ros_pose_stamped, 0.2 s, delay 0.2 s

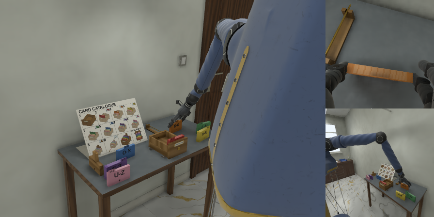R 309 -1122 77, 43 -32 -85, -52 -85 6, 125, tips 0 -70 180, 15 84 178, -15 70 182. Base. Camera 256 607 788, 8 -94 -33, -99 -10 5
pose: {position: {x: 0.3092, y: -1.1224, z: 0.0771}, orientation: {x: 0.928, y: -0.250, z: 0.257, w: 0.103}}
gripper: {position: 0.1247}
thumb: {thumb_x: 0.0000, thumb_y: -0.0699, thumb_z: 0.1800}
index: {index_x: 0.0152, index_y: 0.0844, index_z: 0.1780}
middle: {middle_x: -0.0152, middle_y: 0.0702, middle_z: 0.1816}
base: {forward: 0.0000, left: 0.0000, turn_left: 0.000}

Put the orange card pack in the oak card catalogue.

pose: {position: {x: 0.3090, y: -1.1216, z: 0.1488}, orientation: {x: 0.928, y: -0.249, z: 0.257, w: 0.105}}
gripper: {position: 0.1100}
thumb: {thumb_x: 0.0000, thumb_y: -0.0542, thumb_z: 0.1815}
index: {index_x: 0.0152, index_y: 0.0844, index_z: 0.1779}
middle: {middle_x: -0.0152, middle_y: 0.0499, middle_z: 0.1834}
base: {forward: 0.0000, left: 0.0001, turn_left: 0.000}
